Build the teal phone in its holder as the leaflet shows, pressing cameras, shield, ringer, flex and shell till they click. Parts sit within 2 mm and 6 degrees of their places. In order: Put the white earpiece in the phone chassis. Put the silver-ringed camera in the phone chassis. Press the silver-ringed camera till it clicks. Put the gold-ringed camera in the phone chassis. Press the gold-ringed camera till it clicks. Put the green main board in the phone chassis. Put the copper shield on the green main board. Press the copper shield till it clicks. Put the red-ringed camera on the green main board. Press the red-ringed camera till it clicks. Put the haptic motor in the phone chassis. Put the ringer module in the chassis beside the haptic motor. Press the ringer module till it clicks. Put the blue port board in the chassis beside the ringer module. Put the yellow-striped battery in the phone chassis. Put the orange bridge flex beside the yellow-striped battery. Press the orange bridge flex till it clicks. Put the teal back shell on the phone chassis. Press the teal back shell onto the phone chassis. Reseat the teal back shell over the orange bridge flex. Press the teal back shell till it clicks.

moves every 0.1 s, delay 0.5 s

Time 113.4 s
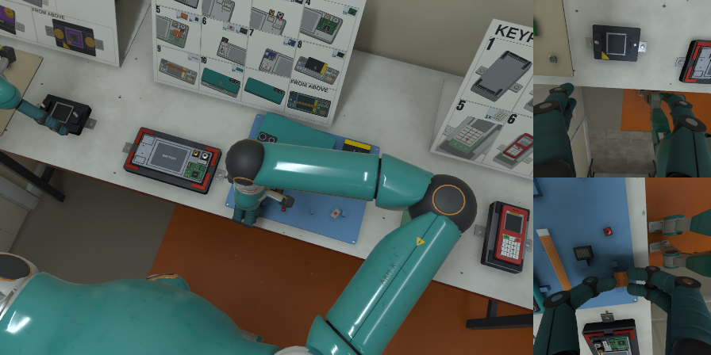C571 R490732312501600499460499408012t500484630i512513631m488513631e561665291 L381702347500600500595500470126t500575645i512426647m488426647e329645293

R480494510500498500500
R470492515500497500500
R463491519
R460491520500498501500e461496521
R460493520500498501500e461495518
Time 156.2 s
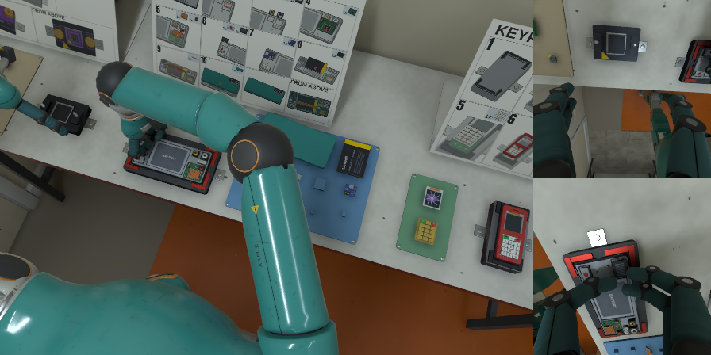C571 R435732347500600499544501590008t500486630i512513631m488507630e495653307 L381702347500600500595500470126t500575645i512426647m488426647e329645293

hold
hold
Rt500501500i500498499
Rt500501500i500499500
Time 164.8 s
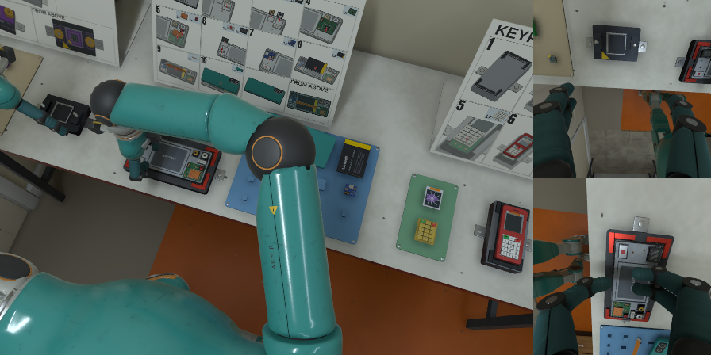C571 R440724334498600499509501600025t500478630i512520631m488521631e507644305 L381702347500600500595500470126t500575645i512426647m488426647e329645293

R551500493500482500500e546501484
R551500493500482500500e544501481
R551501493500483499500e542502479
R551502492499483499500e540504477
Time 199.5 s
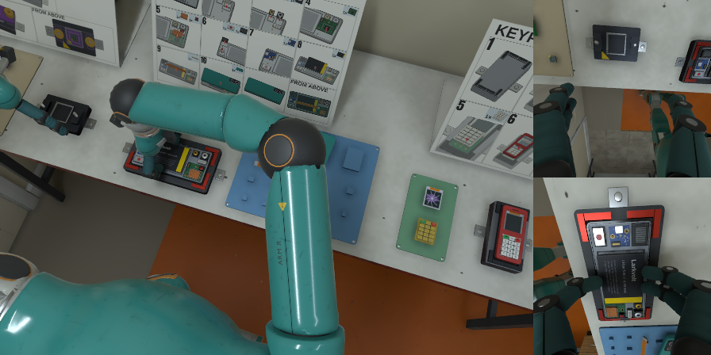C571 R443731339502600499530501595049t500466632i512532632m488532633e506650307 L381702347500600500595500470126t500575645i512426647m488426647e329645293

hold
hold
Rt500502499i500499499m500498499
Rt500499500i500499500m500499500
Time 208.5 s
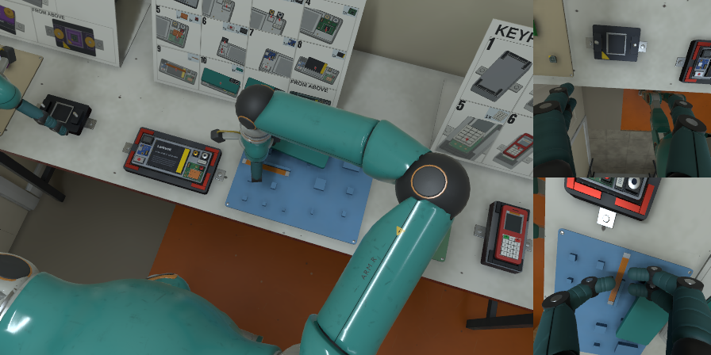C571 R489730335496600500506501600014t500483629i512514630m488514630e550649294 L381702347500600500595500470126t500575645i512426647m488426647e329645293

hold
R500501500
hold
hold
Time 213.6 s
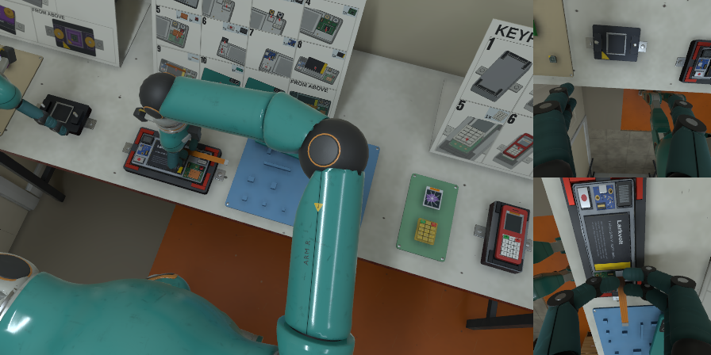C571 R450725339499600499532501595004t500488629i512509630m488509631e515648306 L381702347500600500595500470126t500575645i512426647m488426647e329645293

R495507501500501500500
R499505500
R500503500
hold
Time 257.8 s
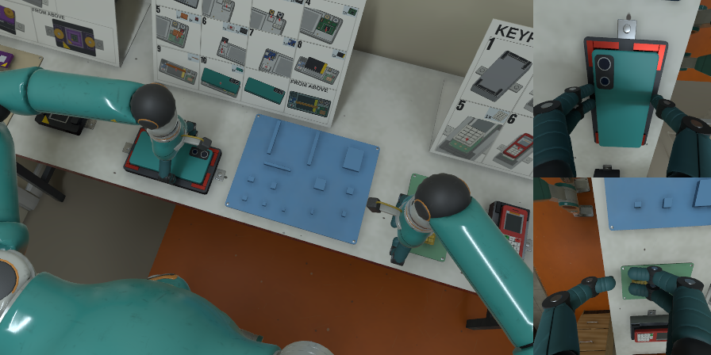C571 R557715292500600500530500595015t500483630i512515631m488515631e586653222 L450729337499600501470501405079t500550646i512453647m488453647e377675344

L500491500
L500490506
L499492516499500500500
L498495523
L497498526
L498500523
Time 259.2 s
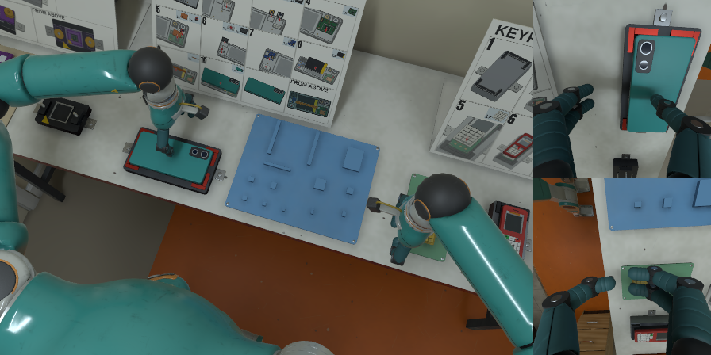C571 R557715292500600500530500595015t500483630i512515631m488515631e586653222 L449724352500600500470499405079t500549645i512453647m488452647e376674343

hold
L500502500
L500505500500500499500
L500507500
L500507500
L501507500
L501510500
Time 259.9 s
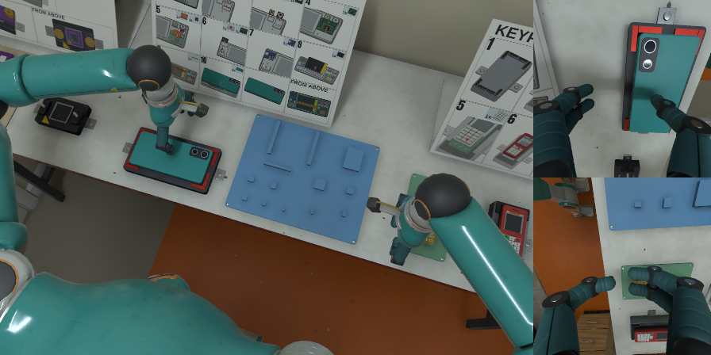C571 R557715292500600500530500595015t500483630i512515631m488515631e586653222 L449724352500600500470500405079t500549645i512453647m488452647e376674343

L500511500
L500512499
hold
hold
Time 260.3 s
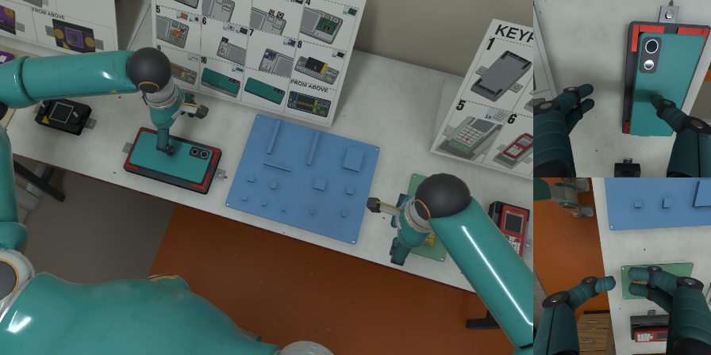C571 R557715292500600500530500595015t500483630i512515631m488515631e586653222 L449726352500600500470500405080t500549645i512453647m488452647e375675343

L500505500t500499502
L500500500
L500494500
L500488499
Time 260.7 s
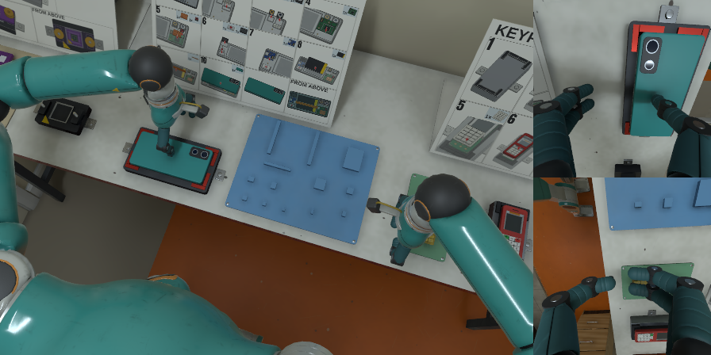C571 R557715292500600500530500595015t500483630i512515631m488515631e586653222 L449727352500600498469498405080t500550645i512453647m488452647e376676343

L499481496
L497477492t500500499
L496475488e496483497
L496473485
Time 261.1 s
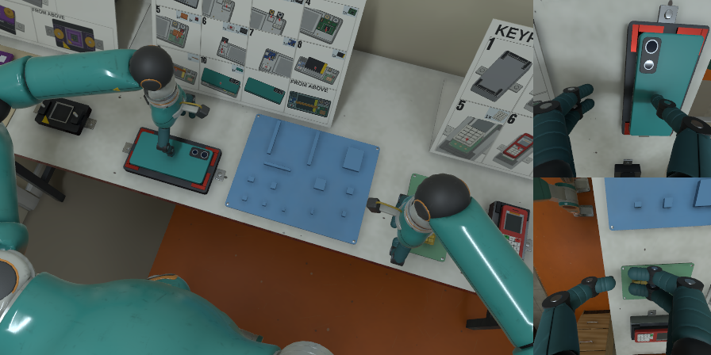C571 R557715292500600500530500595015t500483630i512515631m488515631e586654222 L449726352500600498469498405079t500549646i512453647m488452647e376675343

L495472483
L495475483
L496480486
L497487490499500501500
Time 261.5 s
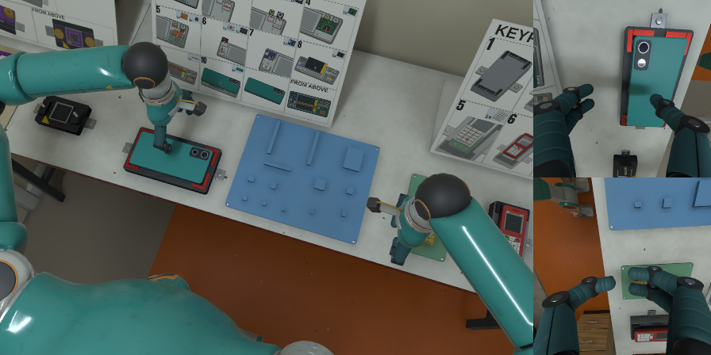C571 R557715292499600500530500595015t500483630i512515631m488515631e586653222 L448718349501600500470500405079t500549646i512452647m488452647e375670343

L498494494
hold
L500500499
hold
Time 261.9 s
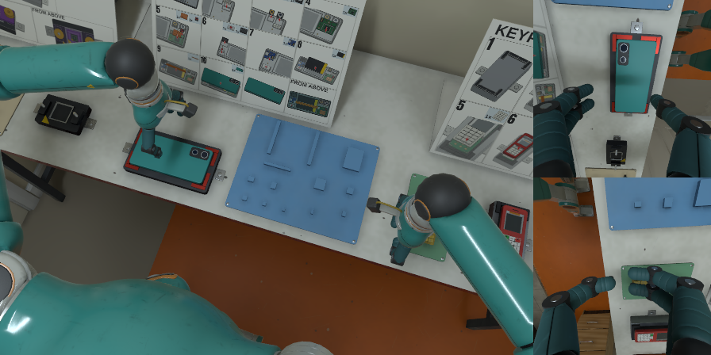C571 R557715292499600500530500595015t500483630i512515631m488515631e586653222 L446707342501600500469501405079t500549646i512452647m488452647e373664341

hold
hold
hold
hold
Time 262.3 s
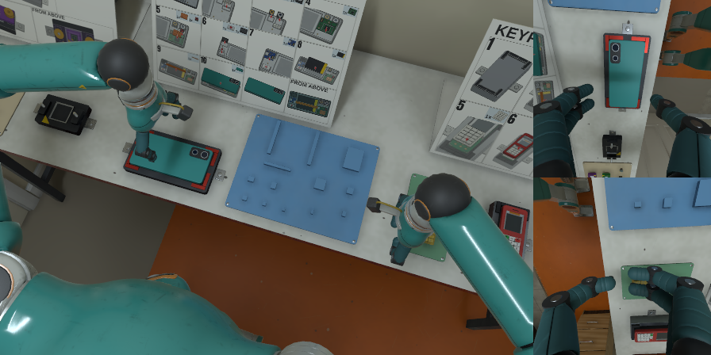C571 R557715292500600500530500595015t500483630i512515631m488515631e586653222 L445704340500600500470500405079t500549646i512452647m488452647e373663341

hold
hold
hold
hold
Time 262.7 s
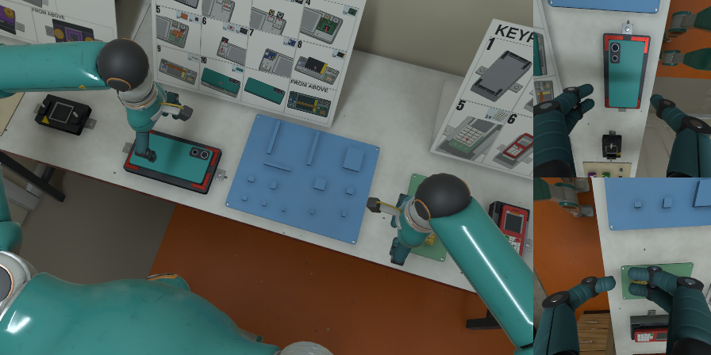C571 R557715292500600500530500595015t500483630i512515631m488515631e586653222 L445704340500600500470499405079t500549646i512452647m488452647e373663341

hold
hold
hold
hold
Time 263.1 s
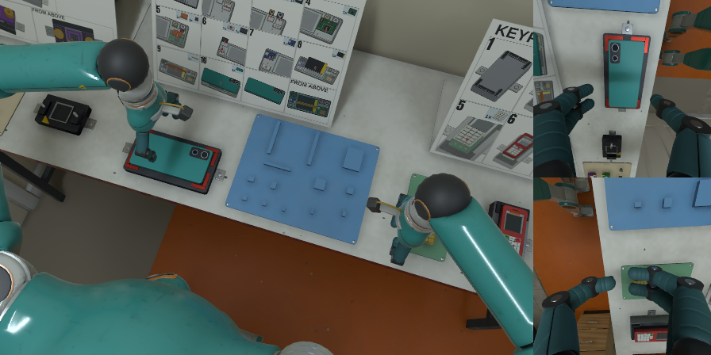C571 R557715292500600500530500595015t500483630i512515631m488515631e586653222 L445704340500600500470499405079t500549646i512452647m488452647e373663341

done
